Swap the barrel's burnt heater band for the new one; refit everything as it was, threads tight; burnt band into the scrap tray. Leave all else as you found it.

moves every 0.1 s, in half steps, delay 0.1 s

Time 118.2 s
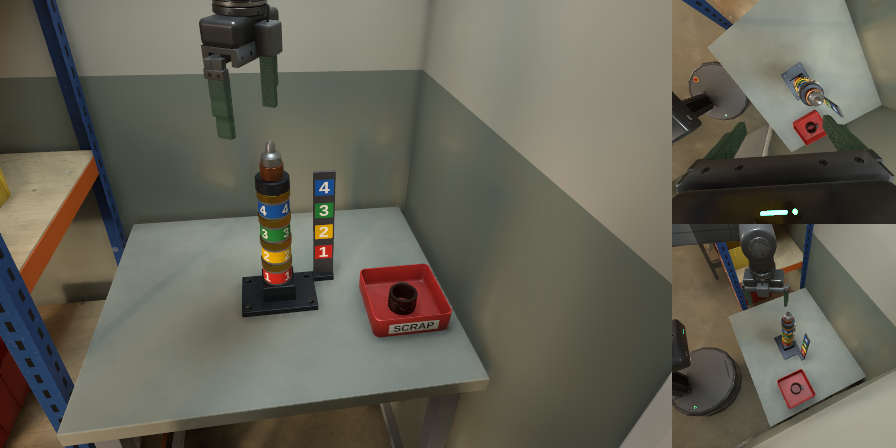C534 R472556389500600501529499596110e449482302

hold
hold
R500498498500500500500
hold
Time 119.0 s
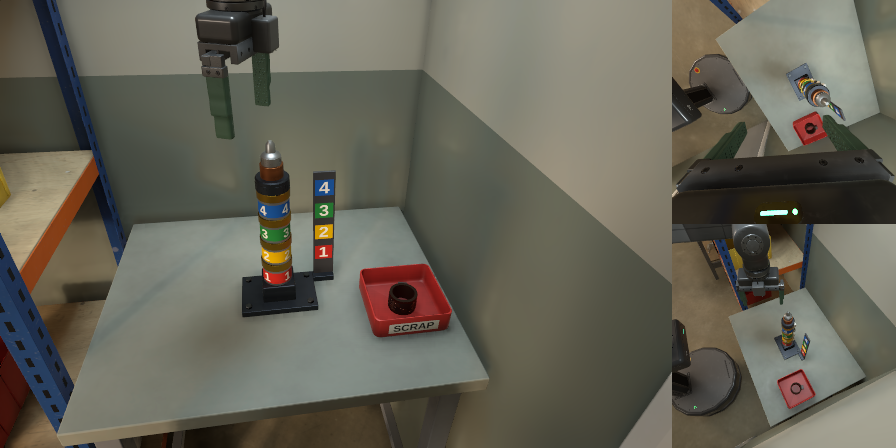C534 R471555387500600500523500597110e448480299

hold
hold
hold
hold
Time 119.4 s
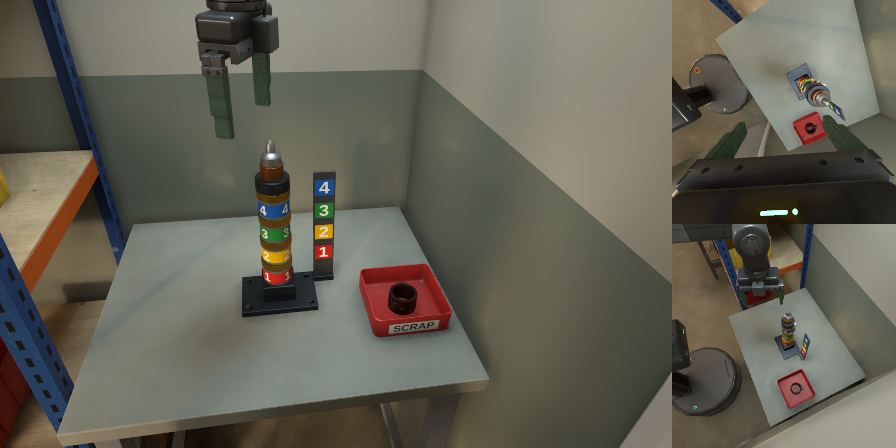C534 R471555387500600500523500597110e448480299

done
